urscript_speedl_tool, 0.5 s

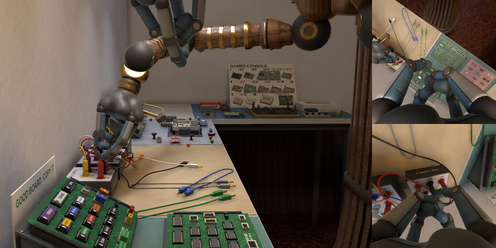R -214 285 1090, -32 90 -30, -65 -44 -62, 0, tips 0 21 148, 9 5 173, 0 -24 106, -11 6 173. L -9 15 811, 21 93 31, 97 -15 -19, 0, tips 0 -20 148, 20 0 179, 0 24 108, -20 0 179. Base. Camera 383, 0 18 98, 100 0 0

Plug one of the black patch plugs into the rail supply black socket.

speedl(in_tool([-0.001, -0.019, 0.031, 0.00, 0.00, 0.00]), a=5) # right
rq_move(255) # right
set_thumb([0.000, -0.002, 0.006]) # right
set_index([0.000, 0.000, 0.000]) # right
set_middle([0.000, 0.000, 0.000]) # right
set_ring([0.000, 0.000, 0.000]) # right
speedl(in_tool([0.000, -0.001, 0.000, 0.00, 0.00, 0.00]), a=5) # left
rq_move(255) # left
set_thumb([0.000, -0.001, 0.002]) # left
set_index([0.000, 0.000, 0.000]) # left
set_middle([0.000, 0.000, 0.000]) # left
set_ring([0.000, 0.000, 0.000]) # left
set_base([0.000, 0.000, 0.000])
